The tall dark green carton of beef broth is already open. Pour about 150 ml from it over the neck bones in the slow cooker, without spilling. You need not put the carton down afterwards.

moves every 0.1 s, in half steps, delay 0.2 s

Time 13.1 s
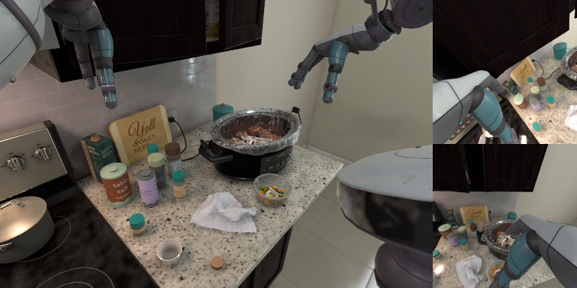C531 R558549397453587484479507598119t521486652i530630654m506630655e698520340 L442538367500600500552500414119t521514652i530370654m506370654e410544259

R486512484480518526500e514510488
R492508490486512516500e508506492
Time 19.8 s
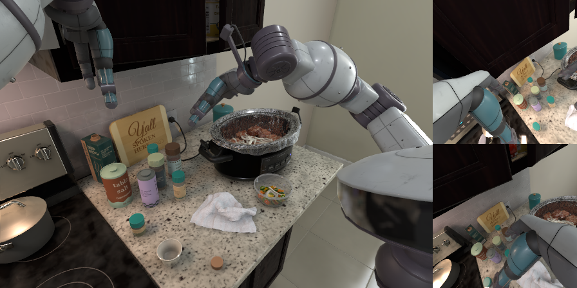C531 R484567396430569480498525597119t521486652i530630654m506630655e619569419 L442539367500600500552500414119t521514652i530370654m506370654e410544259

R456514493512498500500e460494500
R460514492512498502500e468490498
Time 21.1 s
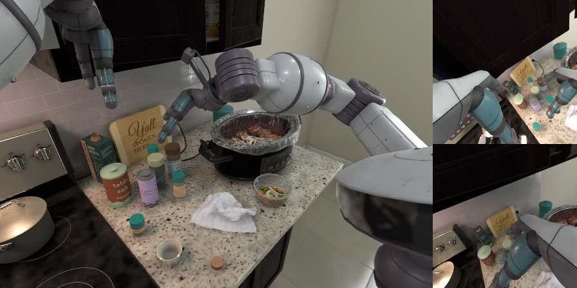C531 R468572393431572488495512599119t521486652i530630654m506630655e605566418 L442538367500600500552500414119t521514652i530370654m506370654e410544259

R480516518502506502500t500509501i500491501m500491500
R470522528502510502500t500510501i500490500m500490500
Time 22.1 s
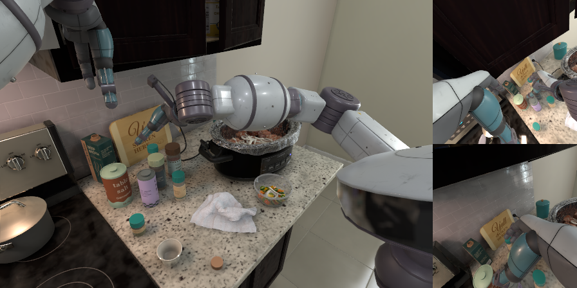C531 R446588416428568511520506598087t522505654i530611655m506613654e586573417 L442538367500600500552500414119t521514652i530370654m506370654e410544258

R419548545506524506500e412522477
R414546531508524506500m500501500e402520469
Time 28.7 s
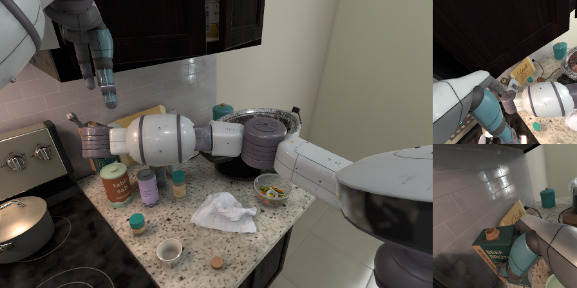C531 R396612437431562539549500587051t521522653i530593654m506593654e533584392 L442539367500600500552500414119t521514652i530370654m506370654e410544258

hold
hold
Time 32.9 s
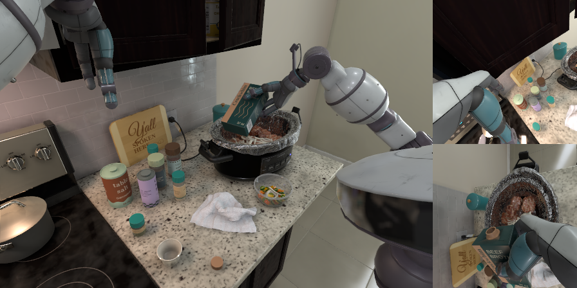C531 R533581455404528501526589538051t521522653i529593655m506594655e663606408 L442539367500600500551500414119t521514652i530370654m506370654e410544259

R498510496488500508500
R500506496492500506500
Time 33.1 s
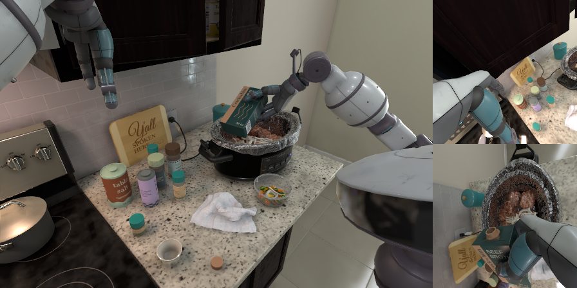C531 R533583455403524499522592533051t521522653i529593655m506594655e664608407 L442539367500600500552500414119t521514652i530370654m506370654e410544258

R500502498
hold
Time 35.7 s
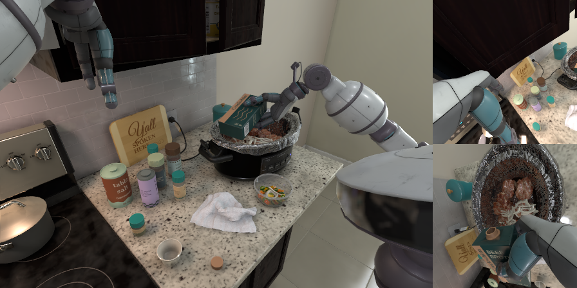C531 R532588454401513496512598519051t521522653i530593654m506594655e667613404 L442539367500600500552500414119t521514652i530370654m506370654e410544258

R498504500
R500504498496500504500
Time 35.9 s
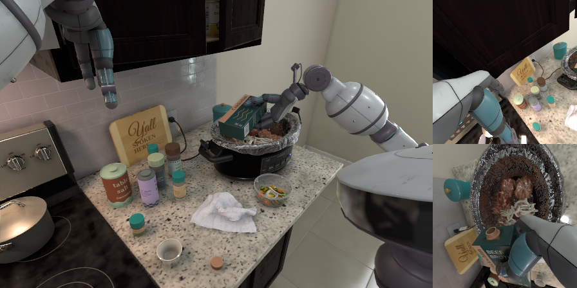C531 R532588454401512496511598517051t521523653i530593654m506594655e667614404 L442539367500600500552500414119t521514652i530370654m506370654e410544258

R502504498496500504500
R502504498494500504500
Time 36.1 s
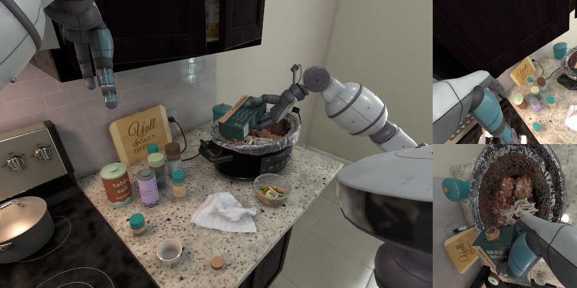C531 R532589454401511496510598516051t520523653i530593654m506594655e667614404 L442539367500600500552500414119t521514652i530370654m506370654e410544259

R500502498
R500502498496500502500
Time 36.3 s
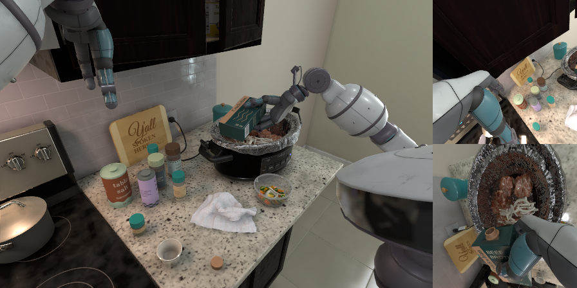C531 R532590454401509496509599514051t520523653i530593655m506594655e668615403 L442539367500600500552500414119t521514652i530370654m506370654e410544258

R500502500496500502500
R500502500496500504500
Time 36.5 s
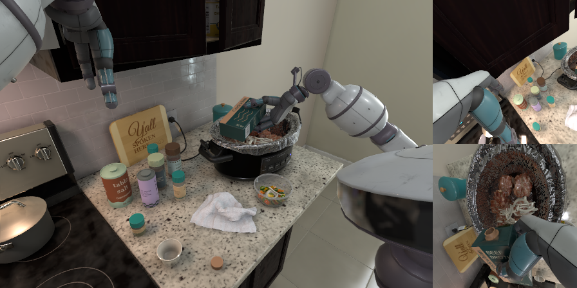C531 R532590454400509496508599513051t520523653i530593655m506594655e668615403 L442539367500600500552500414119t521514652i530370654m506370654e410544259

R500502500496500504500
R500502498
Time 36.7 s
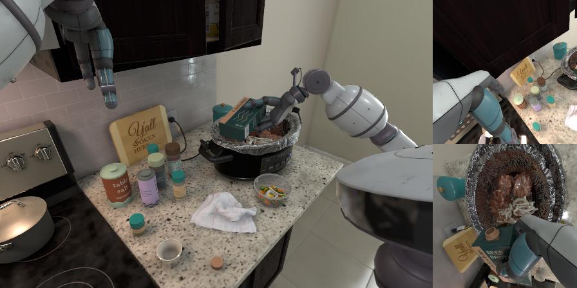C531 R532590454400508496507599512051t520523653i530593654m506594655e668616403 L442539367500600500552500414119t521514652i530370654m506370654e410544259

R500502498496500502500
hold
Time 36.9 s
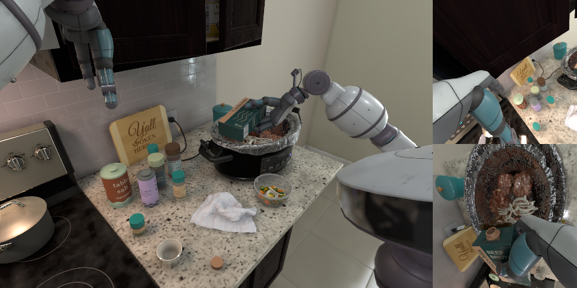C531 R532591454400507496507599511051t520523653i530593655m506594655e668616403 L442539367500600500552500414119t521514652i530370654m506370654e410544258

hold
hold
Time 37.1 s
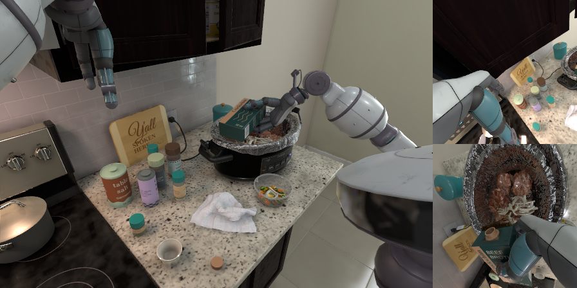C531 R532591454400507496506599510051t520523653i530593655m506594655e668616403 L442539367500600500552500414119t521514652i530370654m506370654e410544259

hold
hold
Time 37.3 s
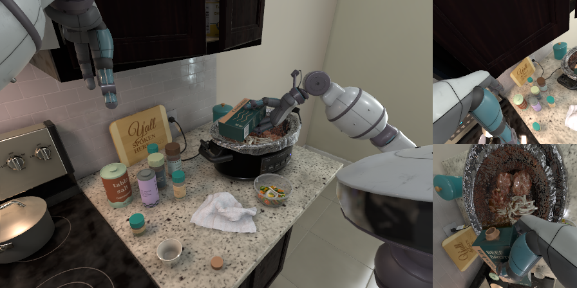C531 R532591454400507496506599510051t520523653i530593654m506594655e668616403 L442539367500600500552500414119t521514652i530370654m506370654e410544259

hold
hold
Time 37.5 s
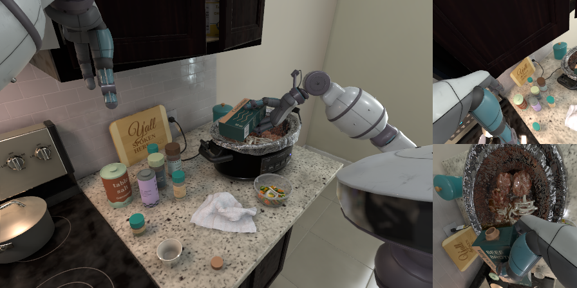C531 R532591454400507496506599510051t520523653i530593655m506594655e668616403 L442539367500600500552500414119t521514652i530370654m506370654e410544259

hold
hold
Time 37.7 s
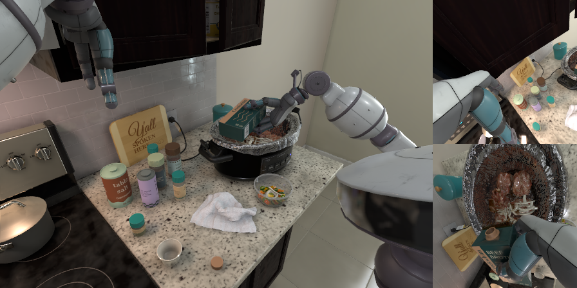C531 R532591454400507496506599510051t520523653i530593654m506594655e668616403 L442539367500600500552500414119t521514652i530370654m506370654e410544259

hold
hold
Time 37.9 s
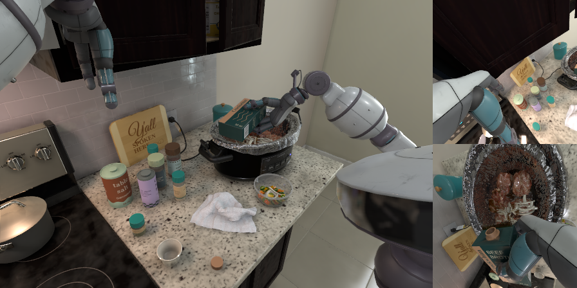C531 R532591454400507496506599510051t520523653i530593655m506594655e668616403 L442539367500600500552500414119t521514652i530370654m506370654e410544259

hold
hold
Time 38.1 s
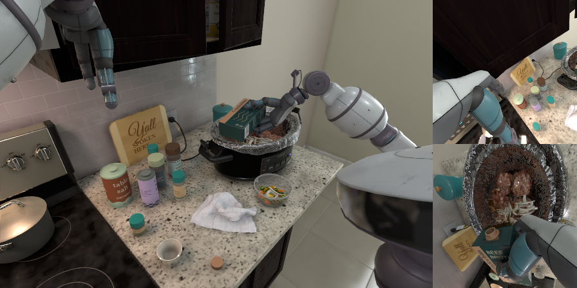C531 R532591454400507496506599510051t520523653i530593654m506594655e668616403 L442539367500600500552500414119t521514652i530370654m506370654e410544259

hold
hold
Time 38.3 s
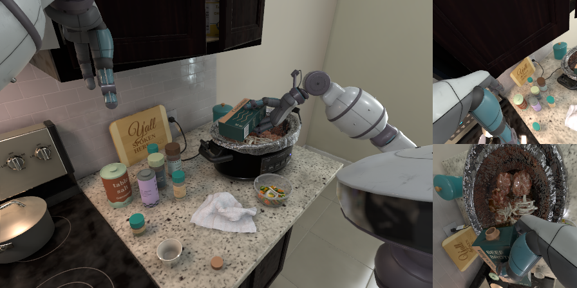C531 R532591454400507496506599510051t520523653i530593655m506594655e668616403 L442539367500600500552500414119t521514652i530370654m506370654e410544259

hold
hold
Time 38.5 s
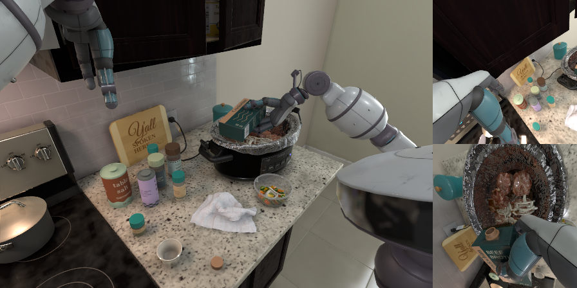C531 R532591454400507496506599510051t520523653i530593654m506594655e668616403 L442539367500600500552500414119t521514652i530370654m506370654e410544259

hold
hold
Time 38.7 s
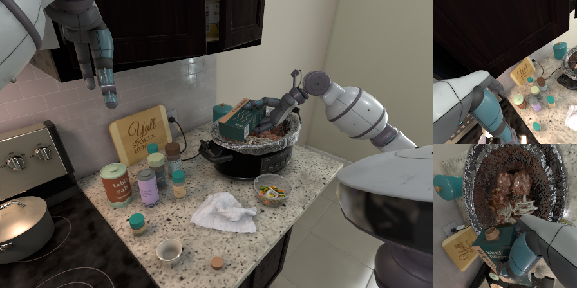C531 R532591454400507496506599510051t520523653i530593655m506594655e668616403 L442539367500600500552500414119t521514652i530370654m506370654e410544259

hold
hold
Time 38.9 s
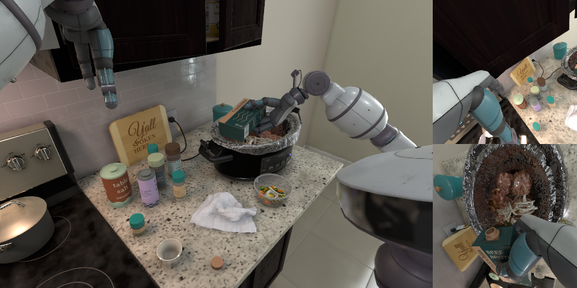C531 R532591454400507496506599510051t520523653i530593654m506594655e668616403 L442539367500600500552500414119t521514652i530370654m506370654e410544259

hold
hold
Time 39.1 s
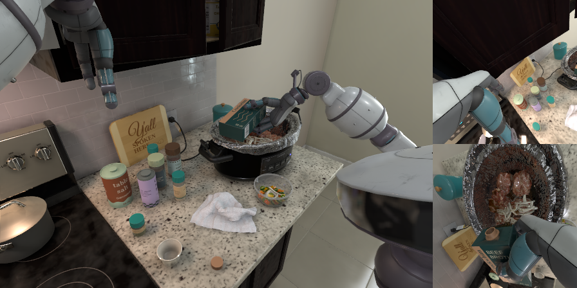C531 R532591454400507496506599510051t520523653i530593655m506594655e668616403 L442539367500600500552500414119t521514652i530370654m506370654e410544259

hold
hold
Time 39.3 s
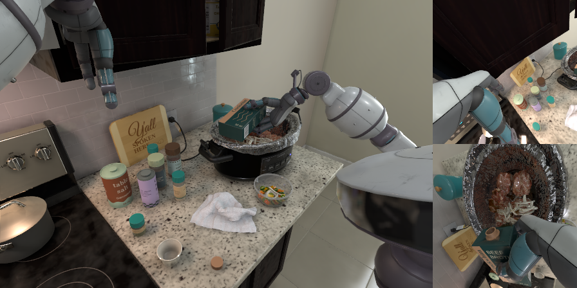C531 R532591454400507496506599510051t520523653i530593654m506594655e668616403 L442539367500600500552500414119t521514652i530370654m506370654e410544259

hold
hold
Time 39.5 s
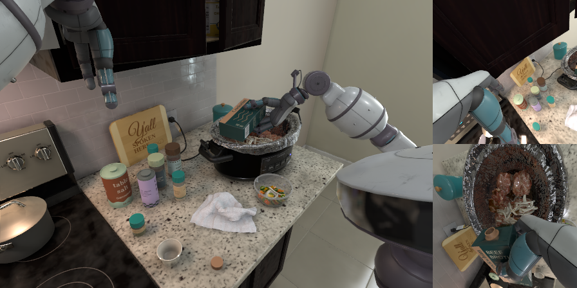C531 R532591454400507496506599510051t520523653i530593655m506594655e668616403 L442539367500600500552500414119t521514652i530370654m506370654e410544259

hold
hold
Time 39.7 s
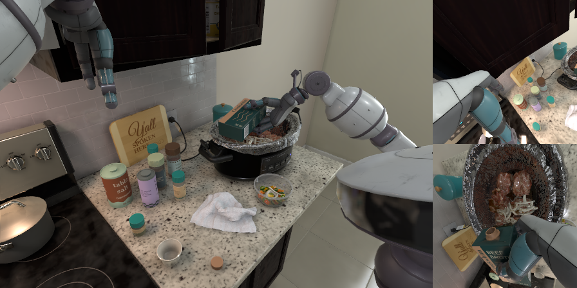C531 R532591454400507496506599510051t520523653i530593654m506594655e668616403 L442539367500600500552500414119t521514652i530370654m506370654e410544259

hold
hold
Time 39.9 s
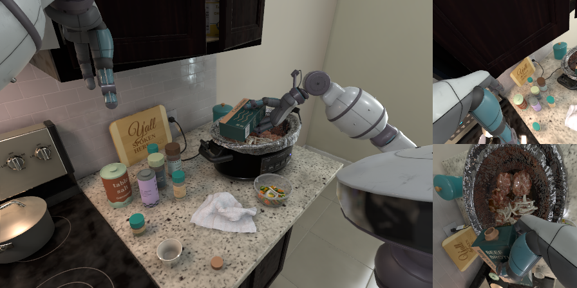C531 R532591454400507496506599510051t520523653i530593655m506594655e668616403 L442539367500600500552500414119t521514652i530370654m506370654e410544259

R500500500
hold
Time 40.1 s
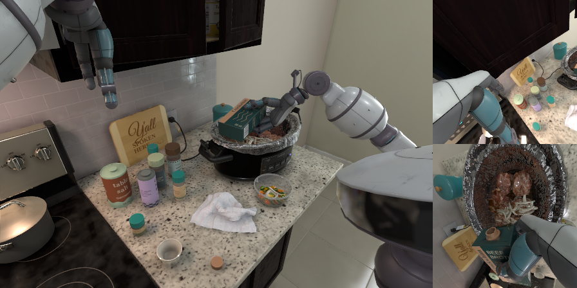C531 R532591454400507496506599510051t520523653i530593654m506594655e668616403 L442539367500600500552500414119t521514652i530370654m506370654e410544259

hold
hold
